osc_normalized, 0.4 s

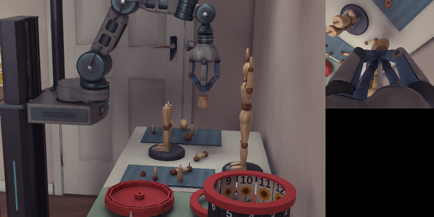R 582 -138 254, 0 -1 -100, 100 -3 0, 1, tips 0 -9 157, 10 0 158, 0 11 157, -10 0 158. Base. Camera 620 -1902 631, -10 96 -25, 99 11 1

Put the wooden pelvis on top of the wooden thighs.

[-0.483, -0.203, 0.209, 0.007, 0.000, -0.057, 1.00, 0.000, 0.000, 0.000, 0.000, 0.000, 0.000, 0.000, 0.000, 0.000, 0.000, 0.000, 0.000, 0.000, 0.000, 0.000]
